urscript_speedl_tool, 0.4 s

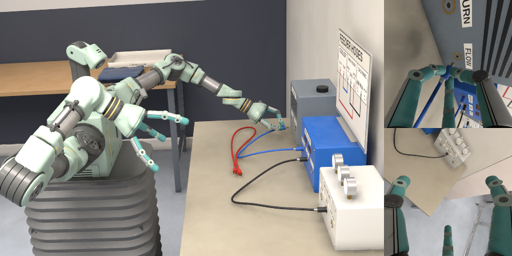R -102 530 1273, 78 62 4, 23 -23 -95, 142, tips 0 -82 147, 71 41 147, -71 41 147. L 320 811 2045, 82 53 -22, 57 -78 26, 10, tips 0 11 144, 13 -6 145, -14 -5 145. Base. Camera 880, -2 36 93, 100 6 0

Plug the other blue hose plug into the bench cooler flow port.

speedl(in_tool([0.000, 0.000, 0.000, 0.00, 0.00, 0.00]), a=5) # right
rq_move(0) # right
set_thumb([0.000, 0.000, 0.000]) # right
set_index([0.000, 0.000, 0.000]) # right
set_middle([0.000, 0.000, 0.000]) # right
speedl(in_tool([0.002, 0.009, 0.017, 0.11, -0.10, 0.08]), a=5) # left
rq_move(255) # left
set_thumb([0.000, 0.000, 0.000]) # left
set_index([0.002, 0.003, 0.002]) # left
set_middle([0.000, 0.000, 0.000]) # left
set_base([0.000, 0.000, 0.000])
